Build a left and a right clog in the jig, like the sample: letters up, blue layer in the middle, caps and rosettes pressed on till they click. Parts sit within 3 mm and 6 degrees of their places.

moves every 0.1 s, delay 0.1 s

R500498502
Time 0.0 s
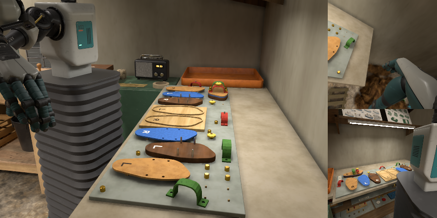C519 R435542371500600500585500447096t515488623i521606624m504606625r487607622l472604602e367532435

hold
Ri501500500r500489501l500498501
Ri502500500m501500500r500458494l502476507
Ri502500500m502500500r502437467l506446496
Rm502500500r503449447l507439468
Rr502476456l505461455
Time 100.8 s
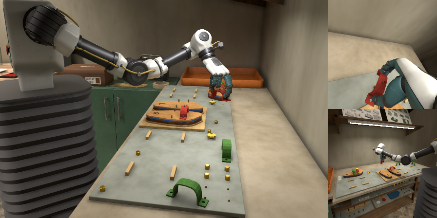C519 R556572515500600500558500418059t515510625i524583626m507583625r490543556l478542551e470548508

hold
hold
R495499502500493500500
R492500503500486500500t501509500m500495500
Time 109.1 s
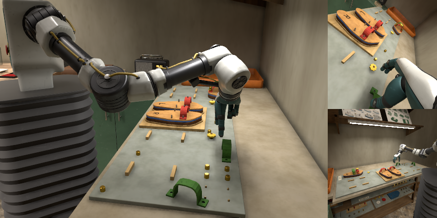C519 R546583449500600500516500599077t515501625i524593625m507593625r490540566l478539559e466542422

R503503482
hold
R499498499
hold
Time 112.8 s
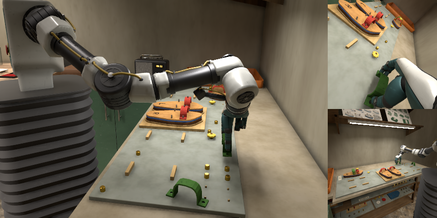C519 R548589440500600500519500598060t515506625i524581626m506581625r490540559l479540554e468541424

hold
R498497502r499501498
R495495509
R492493518r500501499l500501499
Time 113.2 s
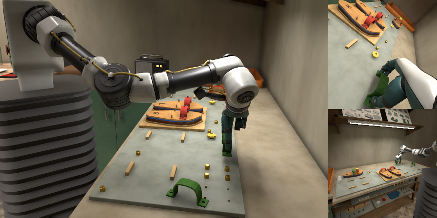C519 R548589440500600500519500598060t515506625i523581625m506581625r490541557l478541552e468541424

R487490531
R483487541
R480485549
R480484551
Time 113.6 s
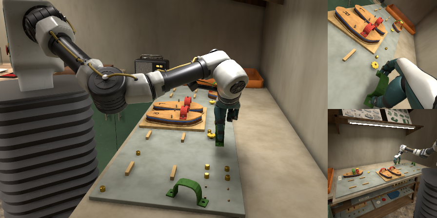C519 R544585453500600500519500598060t515506625i523581625m506581625r490542556l478542551e464543421

R481484552
R481484552
R480484553
R480484552
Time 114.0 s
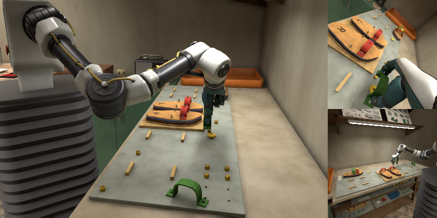C519 R537580473500600500519500598060t515506625i523581625m506581625r490542556l478542551e462547422

R480484552
R481484552
R481485552
R481487552500500501500
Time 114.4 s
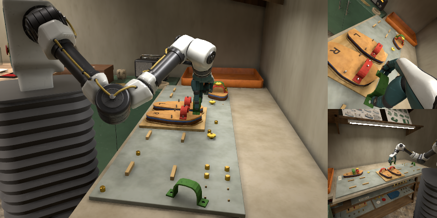C519 R530574493500600500519500598060t515506625i523581625m506581625r490542556l478542551e463557435

R480490552
R480494553
R479499554
R479505553
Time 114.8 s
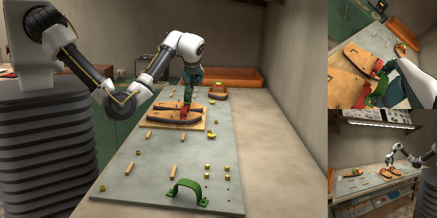C519 R523572517499600500519500598060t515506625i523581625m506581625r490542556l478542551e463569465

R481511549
R483514544
R486513534
R490509524
